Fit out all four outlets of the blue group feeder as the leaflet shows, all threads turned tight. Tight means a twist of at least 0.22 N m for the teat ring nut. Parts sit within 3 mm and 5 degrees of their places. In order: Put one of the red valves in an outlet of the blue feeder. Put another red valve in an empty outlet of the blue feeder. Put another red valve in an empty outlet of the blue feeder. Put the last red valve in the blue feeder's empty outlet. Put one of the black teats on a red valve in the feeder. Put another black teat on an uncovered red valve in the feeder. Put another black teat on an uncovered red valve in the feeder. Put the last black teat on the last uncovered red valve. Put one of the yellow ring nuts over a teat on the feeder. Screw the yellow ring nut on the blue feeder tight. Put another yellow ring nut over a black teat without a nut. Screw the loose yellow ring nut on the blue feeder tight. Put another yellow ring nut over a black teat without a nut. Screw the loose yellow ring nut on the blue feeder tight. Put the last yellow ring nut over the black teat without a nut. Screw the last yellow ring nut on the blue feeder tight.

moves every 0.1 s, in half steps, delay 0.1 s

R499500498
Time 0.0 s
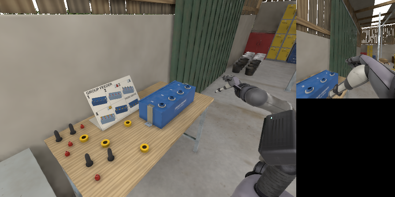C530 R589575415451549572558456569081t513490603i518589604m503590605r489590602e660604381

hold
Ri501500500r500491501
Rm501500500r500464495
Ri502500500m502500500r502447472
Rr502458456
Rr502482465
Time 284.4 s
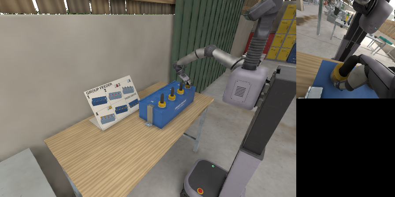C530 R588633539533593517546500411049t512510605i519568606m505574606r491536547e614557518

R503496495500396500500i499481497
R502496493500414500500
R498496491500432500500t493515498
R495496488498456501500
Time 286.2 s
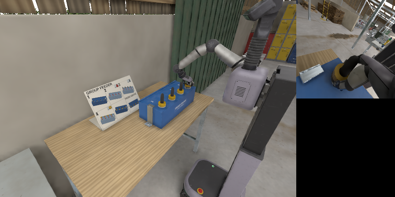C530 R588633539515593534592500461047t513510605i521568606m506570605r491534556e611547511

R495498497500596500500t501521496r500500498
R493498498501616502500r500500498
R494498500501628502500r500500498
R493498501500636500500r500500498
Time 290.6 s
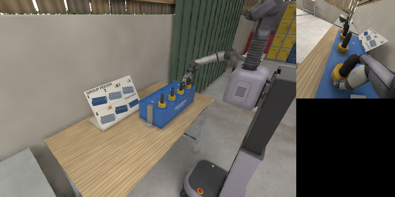C530 R588634539513592464405501468045t514510605i521567605m505569605r491536547e664566533

R500498503501576502500
R497498503501550502500
R497498503
R497498503501508502500
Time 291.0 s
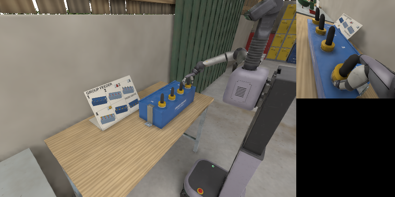C530 R588634539495592462401501517045t513510605i521567605m505569605r491536547e677565530

hold
hold
R497500500500500500500
hold
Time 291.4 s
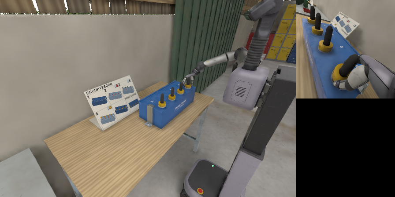C530 R588634539493592462402501521045t513510605i521567605m505569605r491536547e678564529

hold
R498500501
Rt500515498i499492499m500495499
R497498503504502502500t500504500i500498500m500498500
R498498504504504502500t500499500i500501500m500501500
R498498504504506502500t500498500i500503500m500503500
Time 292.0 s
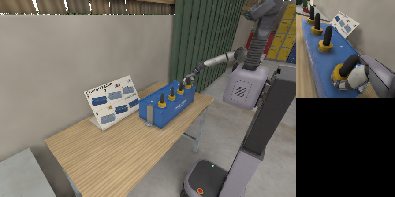C530 R588634539493592461402501521045t513510605i521567605m505569605r491536547e678564529

R498498501503502500500t499498500i500504500m500504500
R499498498503480500500t499497500i500505500m500505500
R496500495500452500500t499496500i499505500r500499504
R495500497500424500500t499497500r500498505
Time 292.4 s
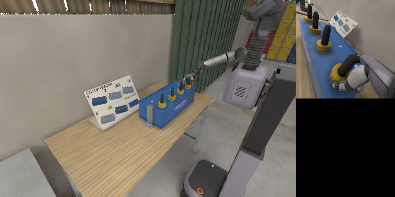C530 R588634540493593463402501521054t513505605i521571605m505573605r491536547e678564529

R492498497500404500500t500499500r500498506e414522526
R490498495500386503500t500501500r500499504e389522524
R491498492500374503500r500500503e374534519
R492498488498368501500r500500502
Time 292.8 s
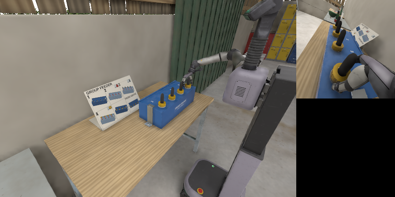C530 R588634540513593465405501468059t513503605i520574605m505574605r492534553e664568533

R495498488500366500500
R498498489500366500500r500500501
R499496490500368500500
R502496490499368498500
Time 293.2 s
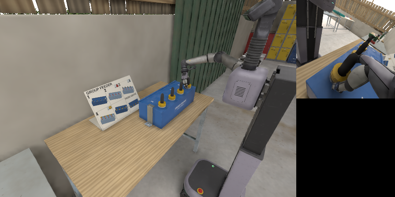C530 R587634539534593485459500409058t513504605i520574605m505575605r492534555e640572533

R502496490500368497500
R505496490502366499500
R505496490500366500500e462450474
R506498492500366500500e476434476
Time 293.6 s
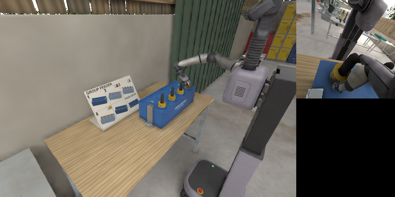C530 R587634539534593514539500408058t513504605i520574605m505575605r492534555e625571529

R508498493500368500500
R509498495500368500500
R509498498500368500500
R510498499500368500500
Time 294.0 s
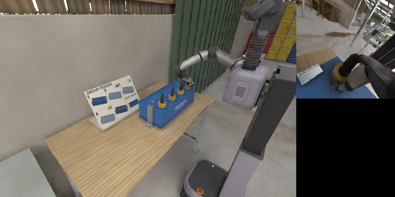C530 R588634539512593535594500466058t513504605i520574605m505575605r492534555e623560525

R508498501500368500500
R507498499500368500500
R506498500500368500500
R504498502500368500500
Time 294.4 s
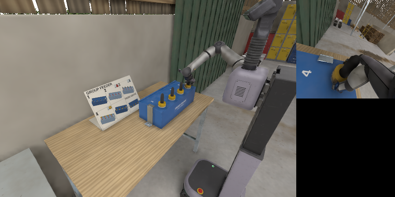C530 R588634540482593533589500546058t513504605i520574605m505575605r492534555e633551526

R503498503500366500500
R500498503500366500500e651508507
R500498503500368500500
R497498503501370502500
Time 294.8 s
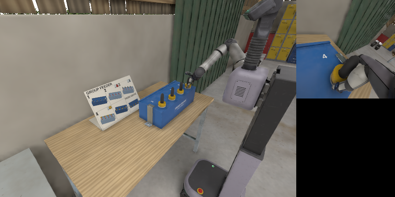C530 R588634540464593509527501596058t513504605i520574605m505575605r492534555e655548528

R496498501501372502500
R494498502501380502500
R493496504501388502500
R493496504501392502500
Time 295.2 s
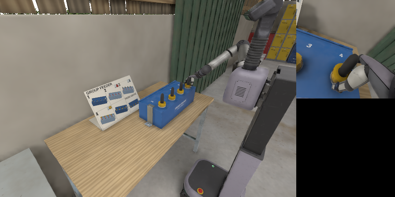C530 R588634540468593480451501587058t513504605i520574605m505575605r492534555e674549525

R491494502501390502500
R492496499498382501500
R492498497498374501500
R492500494497368500500
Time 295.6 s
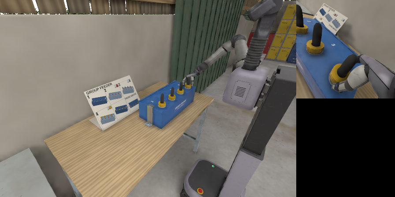C530 R587634540486593466407500536058t513504605i520574605m505575605r492534555e659540523

R493500492499368498500
R495498491499368498500
R494496490499368498500
R495496488499368498500e389558490
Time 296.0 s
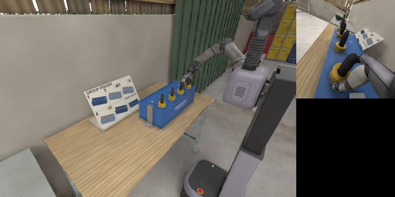C530 R587634540516593467410500456058t513504605i520574605m505575605r492534555e642548527

R495498488500368500500e394552481
R498498489500368500500e402538468
R501498489499368498500
R502496487499368498500
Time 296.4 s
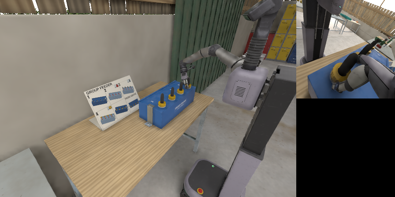C530 R587634539536593490471500404058t513504605i520574605m505575605r492534555e623558524

R504496489499368498500
R502496490500370500500
R505496493500372500500
R506496495500382500500
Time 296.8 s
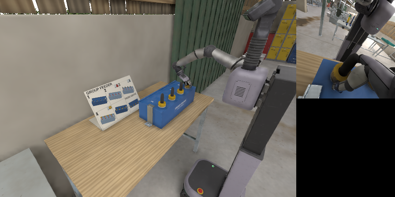C530 R587634539533593518550500413058t513504605i520574605m505575605r492534555e612556517

R506498495500396500500
R506498495500416500500
R505498496500434500500
R503498497500462500500
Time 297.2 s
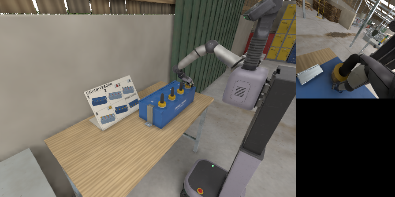C530 R588634539514593535593500463058t513504605i520574605m505575605r492534555e610547510

hold
R499498498500496500500
hold
hold
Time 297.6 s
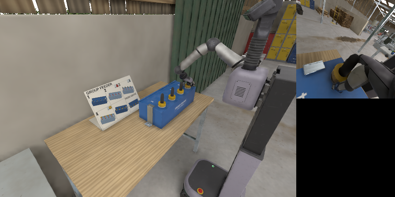C530 R588634539508593536598500479058t513504605i520574605m505575605r492534555e611544508

R500498497500504500500t500504500i500495500m500495500
R502498499500506500500
R502500499500508500500t500504500m500495500
R500500497500512500500t500503500i500495500m500495500
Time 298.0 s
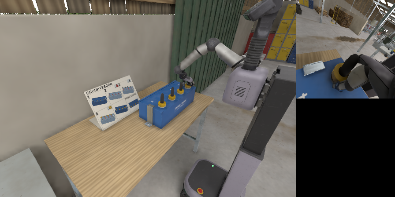C530 R588634539509593536597500478051t513507605i520570605m505571605r492534555e611544509

R497498497500528500500t500504500m500500501
R496498498500548500500t500499500i499500500m500501500
R494500500500574500500t500506500i499497500m500496499r500500499
R494500500500594500500t501514498i499493499m500492498r500500497
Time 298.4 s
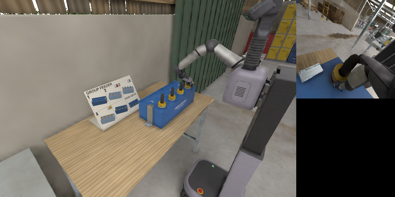C530 R588634539516593533591500458049t513508605i520569606m506570605r492534555e610547510

R493500501500610500500t501520497i499489499m499489498
R494500502500622500500r500500498
R495498504500628500500t500520497i498488499m499488498r500500498
R495498504500630500500r500500498
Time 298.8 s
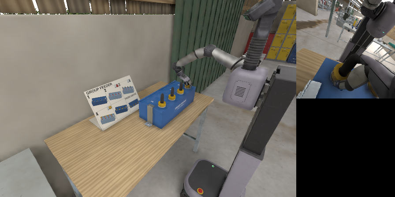C530 R588634539534593516543500410046t513510605i521568605m505568605r492534552e612556516

R497498505502630499500r500500498
R497500505502632499500r500500498
R498500507500632500500
R500498506500632500500r500501498
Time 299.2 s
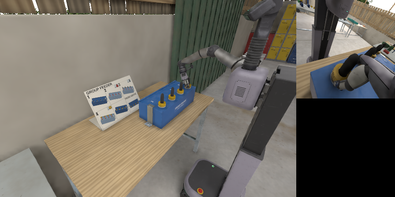C530 R588634539535593487465500407045t513510605i520568606m505568605r492534550e622558524

R501498507500632500500
R502498506500632500500e606438501
R504498505500632500500i499489498m500490498r500501499
R504498502502632499500
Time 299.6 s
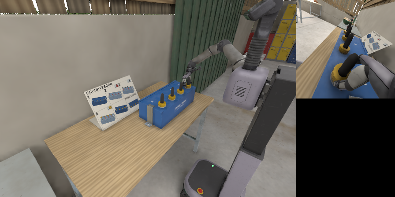C530 R588634539514592464408500462045t514509605i520567606m505567605r492535548e640549527

R504498502502632499500
R506498500502628499500
R507500499502622499500
R506500498502614499500t499523496i499492499m500492498r500501499
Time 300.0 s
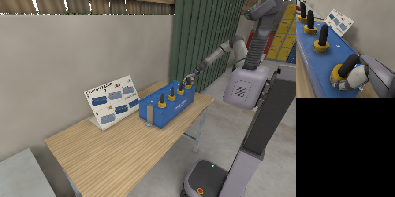C530 R588634540484592465408500540045t513508605i520566605m505566605r491536548e659541524

R505500496500608497500
R505500493500606497500
R505500493502612496500
R505498493503620497500
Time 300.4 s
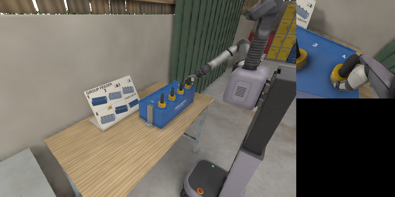C530 R588634540467592481454502589045t512509605i521566605m505567605r491537547e674549525

R502498493503626497500
R501498492504628499500
R498500491504630499500
R497500490503630497500
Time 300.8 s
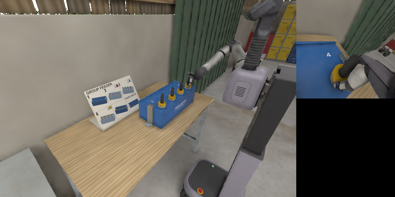C530 R588634540464593510530501595046t512508604i521566605m505566605r491537547e659550529

R495500491502632499500
R495500491502632499500
R492500491502630499500t503522497e411542489
R491500492500630497500
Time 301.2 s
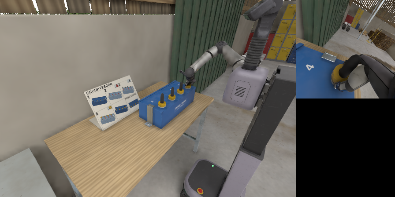C530 R588635539483593533590501543045t510508604i520566605m505567605r491537547e636552528

R492500494499630498500t504523496
R490500495499630498500e447534488
R490500498502630499500
R489498499502630499500t503522497i498490499
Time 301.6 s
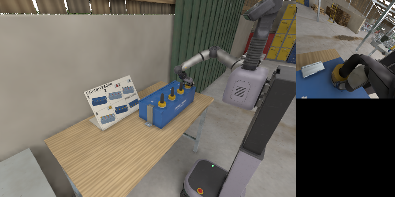C530 R588635539513593534593500464045t512509604i521567605m505568605r491537547e625560526

R491498502500630500500
R493500504500630500500
R493500504500632500500
R495500504500632500500
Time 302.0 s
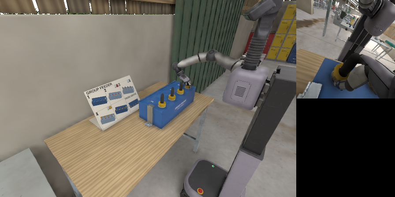C530 R588635539535593514538499408045t513510605i520568606m505568605r491537547e623567527

R497500505500632500500e582518535
R500500506500630500500t499520497m500489498e611518537
R500498506502630499500
R502498506502632499500
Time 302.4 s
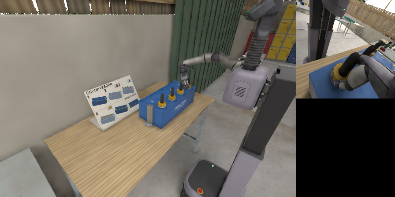C530 R588635539535593488468500405045t514510605i520568606m505568605r491537547e636571532

R502500506500632500500
R504500505500628500500
R503500503500616500500e630498483
R503500503501604502500
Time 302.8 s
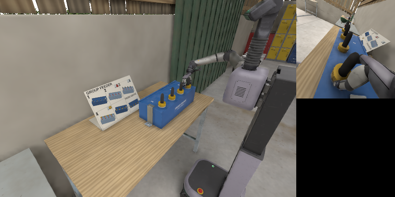C530 R588635539514592464406501466045t514510605i520568606m506568605r491537547e661569534

R501500502501586502500
R503498500501566502500
R500498500501540502500
hold
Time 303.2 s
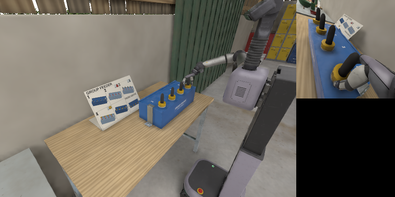C530 R588635539494592462401500516045t513509605i520567606m506567605r491537547e677569530

hold
R497500500502500499500
hold
hold
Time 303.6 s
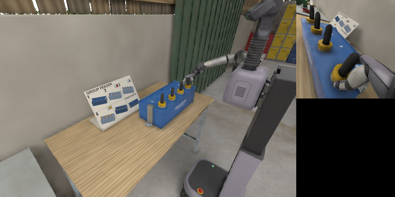C530 R588635539492592462402500521045t513509605i520567606m505567605r491537547e679569530

R498498501503500500500t499516498i499492499m500493499
R500498500503504500500t500506500i500497500m500498500
R500498500503506500500t500499500i500501500m500501500
Rt500498500i500502500m500502500
R499500498503482497500t500497500i499503500m500503500
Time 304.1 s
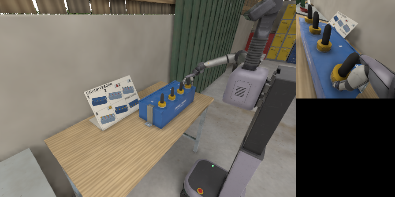C530 R588635540490592462403500524048t513507605i521567606m506568606r491537547e680569529

R496500498503456497500t500497500i499504500m500504500
R495500497502428499500t499497500i500506500m500505500r500499504
R492500497500406500500t499499500
R490498495498390501500i500502500r500499504
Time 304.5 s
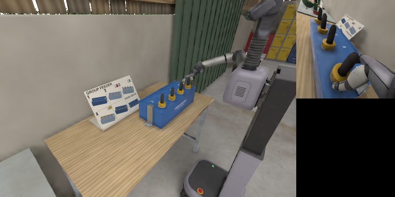C530 R588635540497593463400501509055t513504605i520571606m506571606r491537547e675569531

R491498492498378501500r500499504
R491496489500372503500r500499504e363522510
R494498490498368501500r500499503
R498498489500368500500r500499502
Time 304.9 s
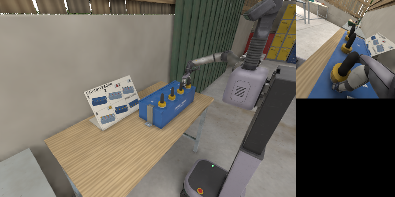C530 R587635540524593471423500437058t513504605i520575606m506574605r492535553e653571535

R499498490500370500500
R501496489500372500500
R502496490500374500500
R503498492502384499500
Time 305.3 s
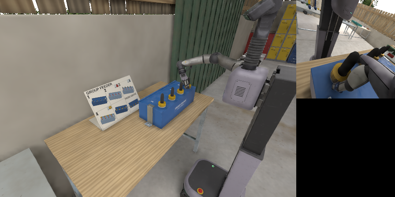C530 R587635539537593497492499400058t513504605i520575606m506574605r492534555e632573531

R505496493502398499500
R503498495502416499500e476470484
R503496495500434500500e483464486
R502498496500458500500
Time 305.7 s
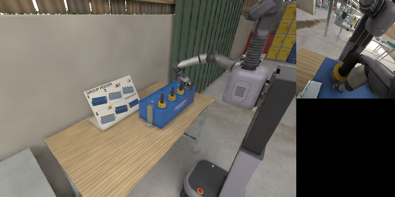C530 R587635539531593520555500416058t513504605i520575606m506574605r492534555e624570528

hold
hold
hold
hold
